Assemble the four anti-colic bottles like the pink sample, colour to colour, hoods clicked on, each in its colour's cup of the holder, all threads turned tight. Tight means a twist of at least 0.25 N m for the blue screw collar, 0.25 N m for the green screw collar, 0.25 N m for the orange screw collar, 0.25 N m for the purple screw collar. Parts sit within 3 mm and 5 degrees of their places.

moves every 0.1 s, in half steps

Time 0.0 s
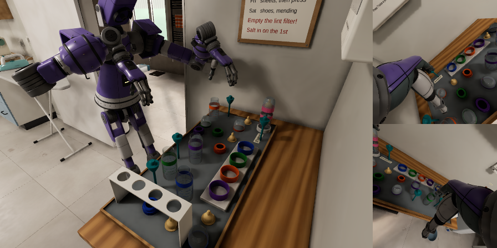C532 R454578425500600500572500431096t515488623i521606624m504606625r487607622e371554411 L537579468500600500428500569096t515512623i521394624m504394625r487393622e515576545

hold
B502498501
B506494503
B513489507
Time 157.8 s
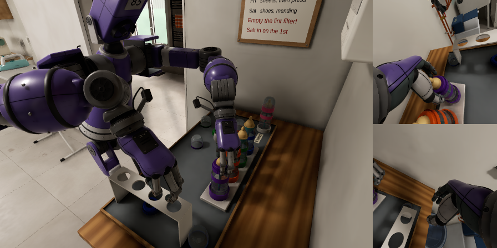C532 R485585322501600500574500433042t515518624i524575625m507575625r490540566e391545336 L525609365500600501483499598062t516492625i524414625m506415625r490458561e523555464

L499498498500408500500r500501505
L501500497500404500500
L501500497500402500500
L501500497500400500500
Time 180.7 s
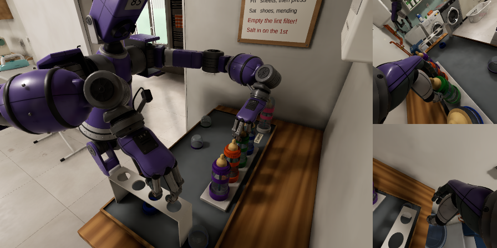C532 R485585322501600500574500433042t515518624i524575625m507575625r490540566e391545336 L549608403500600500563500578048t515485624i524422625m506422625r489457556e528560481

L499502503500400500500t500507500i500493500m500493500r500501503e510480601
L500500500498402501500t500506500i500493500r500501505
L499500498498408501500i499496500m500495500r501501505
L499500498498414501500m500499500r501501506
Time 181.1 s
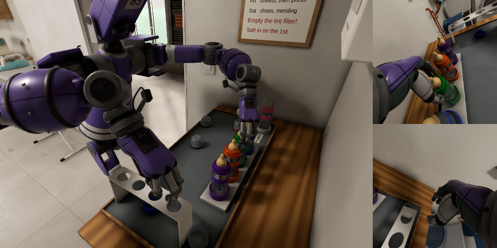C532 R485585322501600500574500433042t515518624i524575625m507575625r490540566e391545336 L549609403500600501499499600061t515491624i524415625m506415625r489458560e529555497

L499498498498416501500r501501505
L500498500498414501500r500501504
L500500500500410500500
L500500500500406500500
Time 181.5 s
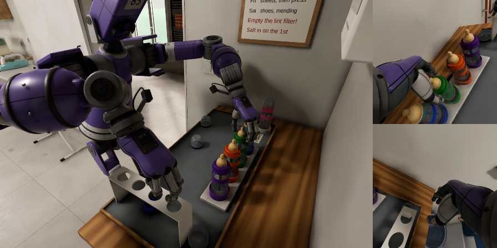C532 R485585322501600500574500433042t515518624i524575625m507575625r490540566e391545336 L549608403500600500441499581061t515492624i523415625m506415625r490460565e529549497

L501500497500400500500r500500501
L501500497500394500500e497492424
L501500497500392500500
L502500499502392499500
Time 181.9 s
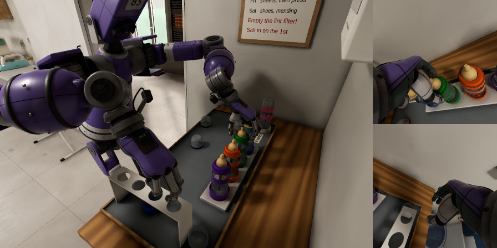C532 R485585322500600500574500433042t515518624i524575625m507575625r490540566e391546336 L549608403499600499402500521061t515492624i523415625m506415625r490460566e529548484

L500498500502392499500e478504402
L498502501501390502500
L499502498501392502500
L497504499502392503500t500496500i500503500m500503500e459510403
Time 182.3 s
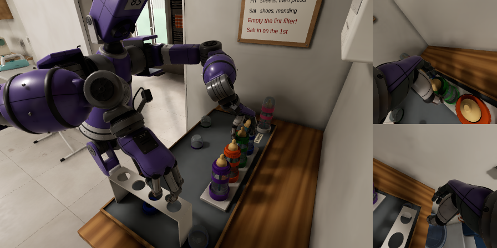C532 R485585322501600500574500433042t515518624i524575625m507575625r490540566e391545336 L550608403500600499415499447061t515492624i523415625m506415625r490460566e523551464

L497502499503394501500t500497500i500501500m500502500e450498404
L500496500502398499500t501489500i500505500m500505499r500500498
L498500501500420500500t500499500i501500500m500501500r500501500
L500502500500448500500t500494500i500504500m500504500r500500499
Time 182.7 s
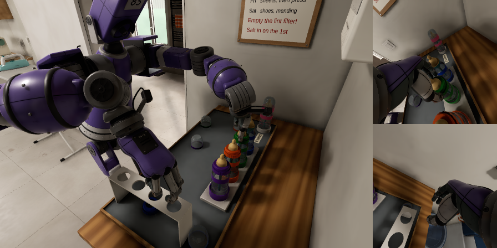C532 R485585322501600500574500433042t515518624i524575625m507575625r490540566e391545336 L549608403500600499468499405051t515485624i523419626m506419625r490460565e514553447

L501502502500474500500t500499500r500500501e480504472
L500500500t500496500i500505500m500505500
Lt500501500i500505500m500505500
Li500505500m500502500
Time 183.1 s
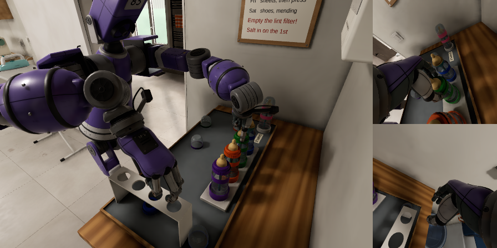C532 R485585322501600500574500433042t515518624i524575625m507575625r490540566e391545336 L549608403500600499480499402047t515485625i524422626m506422625r490460566e511553444

Lt500495500i500502500
Lt501484498i500504499m500504499r500500498
Lt502476496i499507499m500508498r500500497
Lt502478495i499510498m500510497
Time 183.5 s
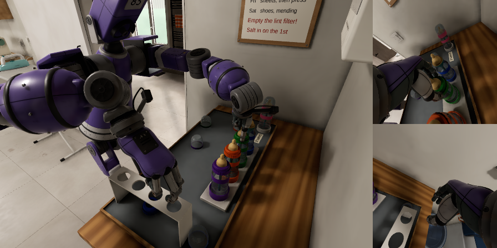C532 R485585322501600500574500433042t515518624i524575625m507575625r490540566e391545336 L549608403500600499480499402045t515483625i524423625m506422625r490460564e511553444

Lt501478495i499512498m500513497r500500497
Lr500500497
hold
Lr500500497
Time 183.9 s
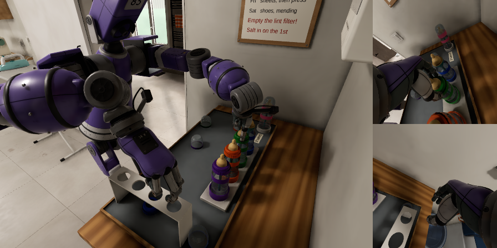C532 R485585322501600500574500433042t515518624i524575625m507575625r490540566e391545336 L549608403500600500480499402044t515482624i524424625m507422626r490460561e511553444

L500502500500506500500t502473493i498514497m499516495
L500508500500528500500t504463488i498520496m499521493r500499497
L502514499500556500500t504461487m499522493
L502518499500580500500t504460486i498520495r500499498
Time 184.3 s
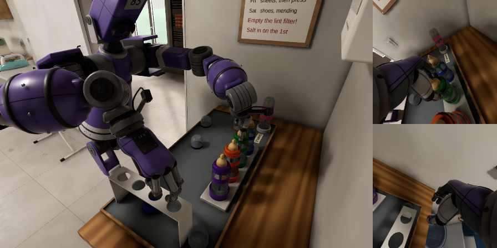C532 R485585322501600500574500433042t515518624i524575625m507575625r490540566e391545336 L549608403500600500461500408043t515482624i524425625m506423625r490459558e515551449

L500522500498594501500r500499498
L500526500498602501500
L500528500499602503500
L500530500500602504500
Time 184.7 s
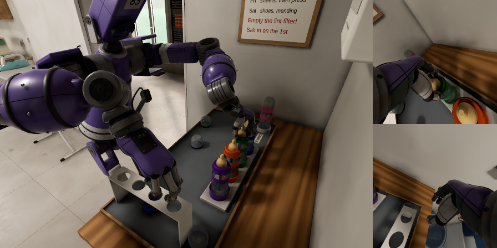C532 R484585322501600500574500433042t515518624i524575625m507575625r490540566e391545336 L549609402501600500411501454043t515483624i524426625m505423624r490458556e523547465

L501530502500604504500
L499530503500604504500
L499532503500602504500
L499532503500602504500
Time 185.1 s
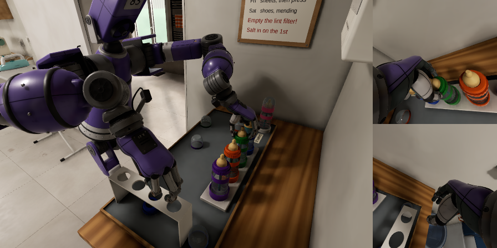C532 R485585322501600500574500433042t515518624i524575625m507575625r490540566e391545336 L549609402501600499403501524043t514483624i524426625m505423624r490458556e528546483

L498532504502606503500
L499534506502604503500
L500534504502600503500
L500536504502576503500
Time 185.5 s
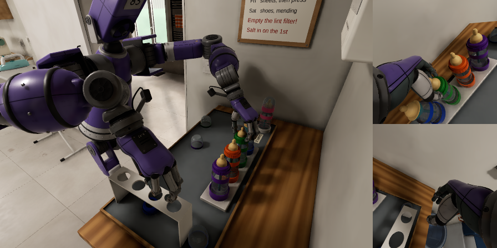C532 R485585322501600500574500433042t515518624i524575625m507575625r490540566e391545336 L549609402501600499444501583043t515483624i524426625m505423624r490458556e529549497

L502536503501556502500
L502536503502548503500
L502538503504544502500
L502538503504546502500
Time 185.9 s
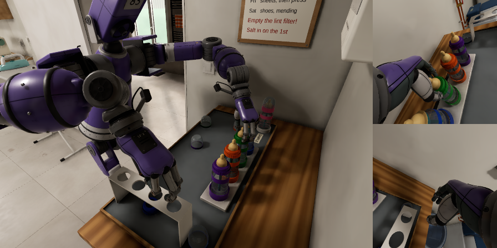C532 R484585322501600500574499433042t515518624i524575625m507575625r490540566e391545336 L549609402501600498477502597043t515483624i524426625m505424625r490458556e529552498

L500538504504546502500
L502538503504546502500
L499538503504546502500
L499538503504546502500
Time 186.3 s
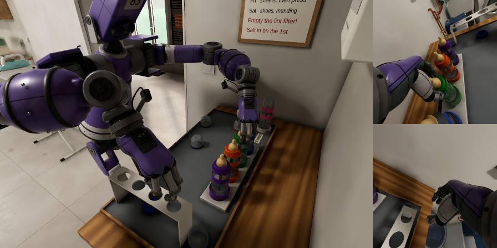C532 R485585322501600500574499433042t515518624i524575625m507575625r490540566e391545336 L549609402500600498508502600043t518483624i523426625m505424624r490458556e530556496

L499538503504546502500
L497540502504548500500
L497540502504544500500
L496538505504534502500
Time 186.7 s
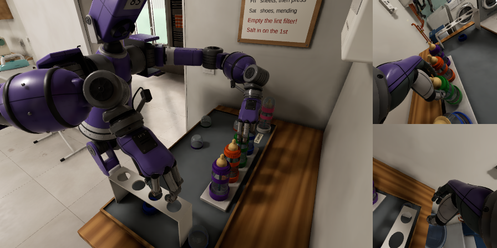C532 R485585322501600500574499433042t515518624i524575625m507575625r490540566e391545336 L550609402501600498534502594043t523483624i523425625m504425624r490458556e529560490

L502502499500492500500
hold
hold
Lt502460487r500499500
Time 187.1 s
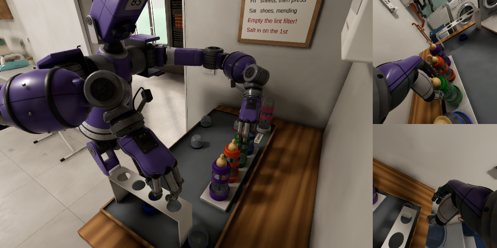C532 R485585322501600500574500433042t515518624i524575625m507575625r490540566e391545336 L550609402501600498533502594043t518482624i524424625m505424626r490458556e530560491

hold
Lt504460486m500521492
Lt502471492i499514497m500515495
L502504499t500491499i500504500m500504499
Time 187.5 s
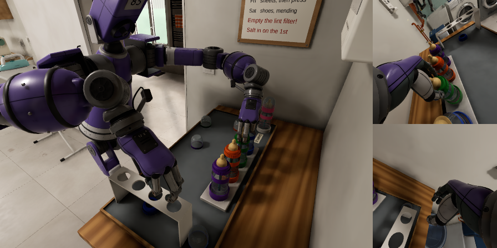C532 R485584322501600500574499433042t515518624i524575625m507575625r490540566e391545336 L550609402501600498533502594043t520482624i524424625m505424626r490457556e529560491

Lt499501500i500499500m500499500
Lt499501500i500499500m500498500
Lt499501500i500498500m500497500
Lt499502500i500498500m500497500
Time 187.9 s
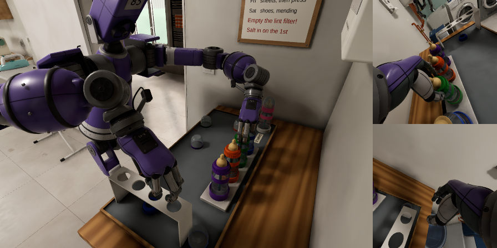C532 R485585322501600500574500433042t515518624i524575625m507575625r490540566e391545336 L550609402501600498534502594048t519485624i524422625m505422626r490457556e529560491

Lt498507500i500494500m500494500r500501502
Lt497510500i500492500m500493500r500501505
L500502500t496509500i500495500m501495500r500501505
Lt497503500r500501505
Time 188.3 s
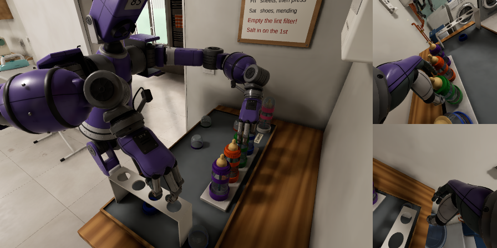C532 R485585322501600500574500433042t515518624i524575625m507575625r490540566e391545336 L550609402501600498534502594064t516494624i524415625m506415626r490458561e529560491

R500502500 Lt498498500r500501505
L500500500r500501504
Lr500501503
L500500500
Lt500499500
hold
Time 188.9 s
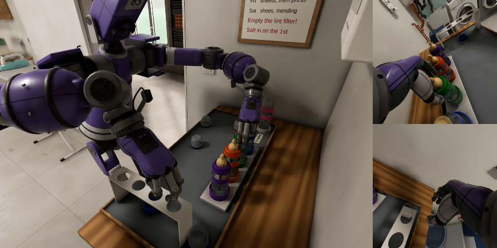C532 R485585322501600500574500433042t515518624i524575625m507575625r490540566e391545336 L550609402501600498534502594062t515492624i524415625m506415626r490460566e529560491

L500496500
L500480500
L500458500t500503500i500497500m500497500
L495436503t500505500i500495500m500495500
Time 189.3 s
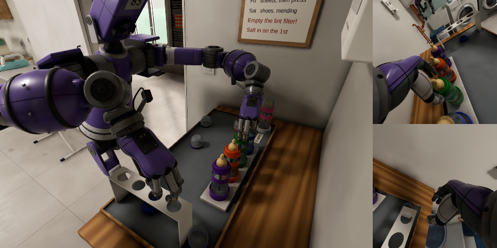C532 R485585322501600500574500433042t515518624i524575625m507575625r490540566e391545336 L550604402501600498534502594062t515492624i524415625m506414626r490460566e529558491

L484430512e501460516
L455462538e499472555
L427506561e496494586
L416542573501498502500e490514596
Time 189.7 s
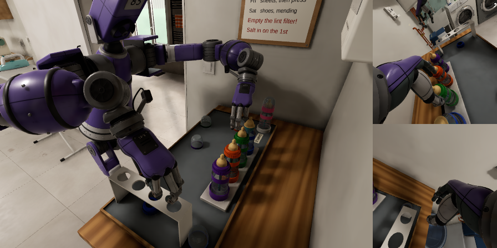C532 R485585322501600500574500433042t515518624i524575625m507575625r490540566e391545336 L542597409501600498533502594071t515496624i524410625m506410626r490460566e529553501

L418554572e487516587
L418564569502498503500
L420564565
L420566565503500501500
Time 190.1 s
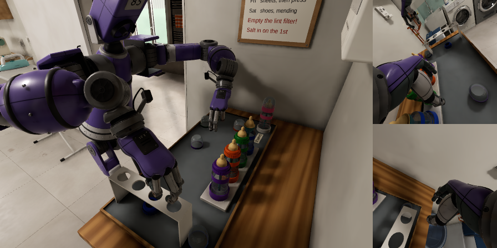C532 R485585322501600500574500433042t515518624i524575625m507575625r490540566e391545336 L525609423501600498532501595071t515496624i524410625m506410626r490460566e526557519

L426572562504498502500
L435572554
L447568543
L468556528e489514519
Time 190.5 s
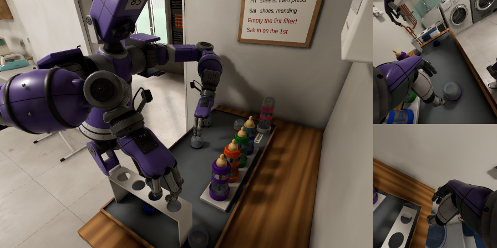C532 R485585322501600500574500433042t515518624i524575625m507575625r490540566e391545336 L511623435500600500531500595071t515496624i524410625m506410626r490460566e521562529

L484544512e496508505
L493526504
hold
hold
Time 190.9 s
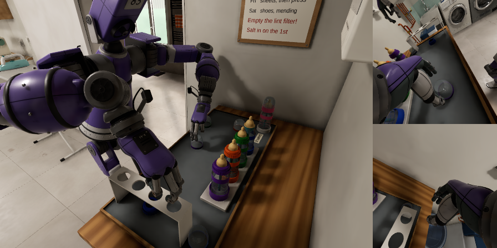C532 R485585322501600500574500433042t515518624i524575625m507575625r490540566e391545336 L509629436500600500531500595071t515496624i524410625m506410626r490460566e520563530

L502502499
L502522499
L500542500t500496500i500503500m500503500
L500550500500498500500t500494500i500506500m500505500
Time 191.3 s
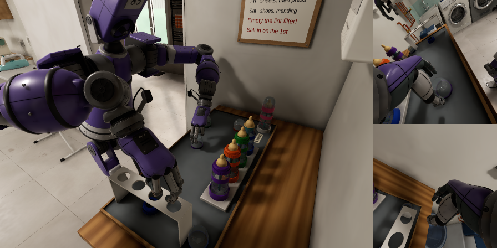C532 R485585322501600500574500433042t515518624i524575625m507575625r490540566e391545336 L509635436500600500531500595068t515495624i524412625m506411626r490460566e521565529

L497546499t500492500i500508500m500507500
L497528499t500488500i500511500m500511500
L500510500t500497500i500502500m500502499
Lt501488499i499506500m500506499r500500499
Lt502478497i499510499m500509498r500500497
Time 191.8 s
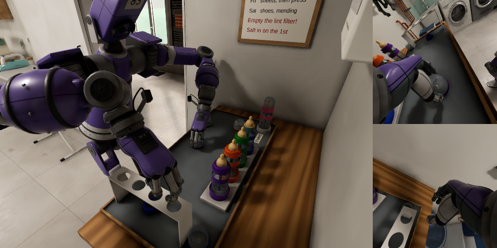C532 R485585322501600500574500433042t515518624i524575625m507575625r490540566e391545336 L509640436500600500530500595053t515487624i524419625m506419625r490460565e521568528

L500500500t502471494i499515498m500513497
L500496500t502473494r500500497
L499478498t502471493i498517497m499515496r500500497
L501454494m499516496
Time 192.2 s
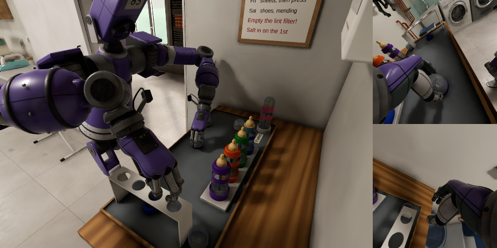C532 R485585322501600500574500433042t515518624i524575625m507575625r490540566e391545336 L509638436500600500530500595049t515484624i524420625m506420625r490460562e521567529

L505428478r500500497
L510410460r500499497e518464472
L515400434
L521406413
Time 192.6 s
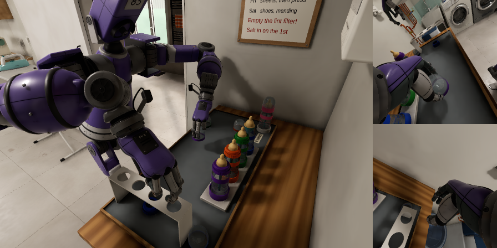C532 R485585322500600500574500433042t515518624i524575625m507575625r490540566e391545336 L511621429500600500530500595049t515484624i524421625m506420625r490459558e524561524

L523412395m500515497r500499498
L523424391
L526428384e518466387
L527434386r500499499e509466388
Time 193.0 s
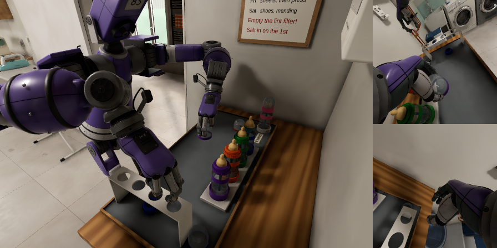C532 R485585322501600500574500433042t515518624i524575625m507575625r490540566e391545336 L515604406499600500530500595049t515484624i524421625m506420625r490458556e529554502

L527436383e500470384
L526440384e490476383
L527440378e478476376
L527456378e467484374
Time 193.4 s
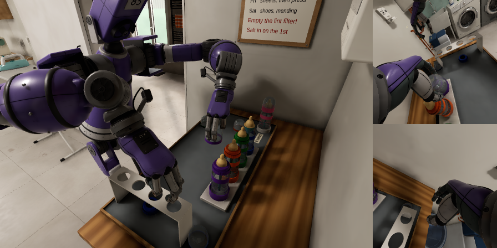C532 R485585322501600500574499433042t515518624i524575625m507575625r490540566e391545336 L521591382499600500530500595049t515484624i524421625m506420625r490457556e527549477

L524498397e466504391
L520538423e470522420
L512560459
L506554487
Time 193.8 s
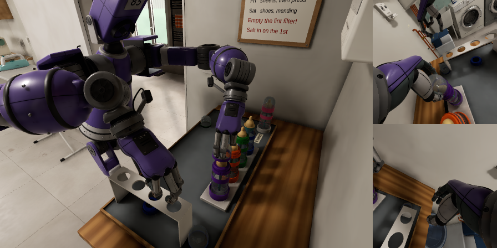C532 R485585322501600500574500433042t515518624i524575625m507575625r490540566e391545336 L524595365499600501531500595049t515484624i524421625m506420625r490457556e521551459

L503538501
Lt501471493
hold
hold
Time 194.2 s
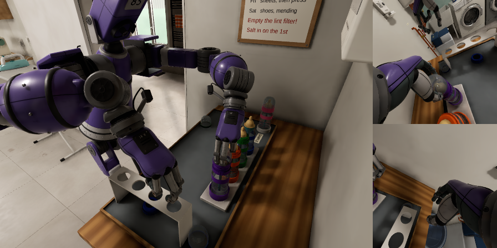C532 R485585322501600500574500433042t515518624i524575625m507575625r490540566e391545336 L525600365500600500530500595049t514484624i524421625m506420625r490457556e521554459

L501506502501500497500
L501510502
L501512502
L500514500
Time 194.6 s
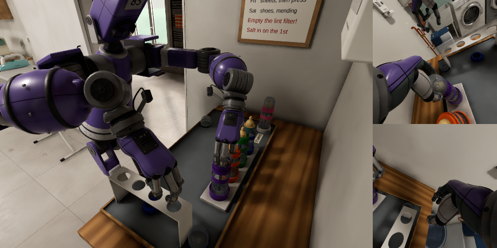C532 R485585322501600500574500433042t515518624i524575625m507575625r490540566e391545336 L525601365501600500530499595049t514484624i524421625m506420625r490457556e521555460

L500514500
L500514500
L500518500
L500522500
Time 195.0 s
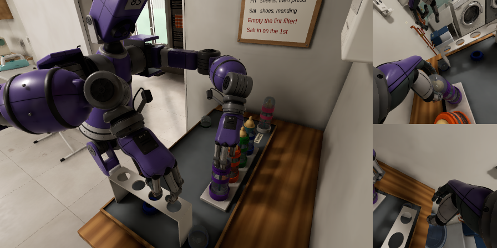C532 R485585322501600500574500433042t515518624i524575625m507575625r490540566e391545336 L525604365501600500530500595049t514485624i524421625m506420625r490457556e521556460

L501526502
L501532502
L503532501
L503530501
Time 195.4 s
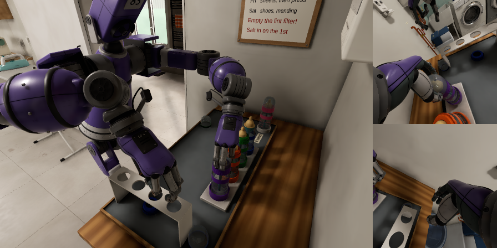C532 R485585322501600500574500433042t515518624i524575625m507575625r490540566e391545336 L524605365501600499530501595049t514486624i524422625m506421625r490457556e521557460

hold
hold
R492518498505496497500t500494500i500507500m500506500 L504522502t502484498i499507500m500507499
R478540500511492491500t500488500i500512500m500512500 L504512502t500499500i500500501m500500501
R461570499521486484500t500486500i500514500m500514500 L501506502t500501500i500499500m500499500
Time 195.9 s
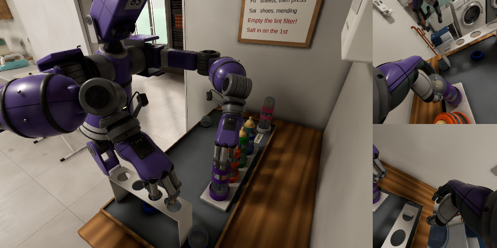C532 R483589323503600504576500435052t515513624i524581625m507581625r490540566e387548336 L525605365501600499530500595050t514486624i524421625m506420625r490457556e522557460

R450586499529478479500 L501502502t500502500i500499500m500499500
R439602501538474474500 L501496502t500502500i500498500m500498500
R439602501542472473500 Lt500502500i500498500m500498500
R442598499542474476500 Lt500507500i500493500m500493500r500501504
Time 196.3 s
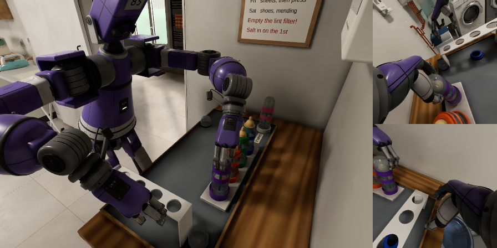C532 R472608324516594530586501449071t515504624i524590625m507590625r490540566e371556340 L525605365501600500530500595055t514489624i524419625m506418625r490457556e522557460

R450590496538476478500 Lt501505500i500494500m500495500r500503506
R453594497538478481500 L502490499r500502508
R454596499537478484500 L500470500t501500500i500499500e499478498
R458592501532480487500 L503446505500498500500r500500504e500464504
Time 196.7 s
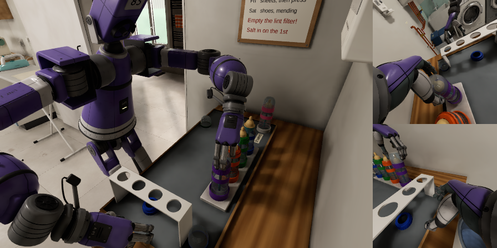C532 R462627325521580557593501464072t515503624i524590625m507590625r490540566e371561340 L525602365501600500530500595065t515494624i524413625m506413625r490460563e522555460

R474570500518488491500 L508426516500494500500e505454516
R485550502508494495500 L520418542500484500500r500500502
R495524503 L537428576500472500500
L552450604501462502500
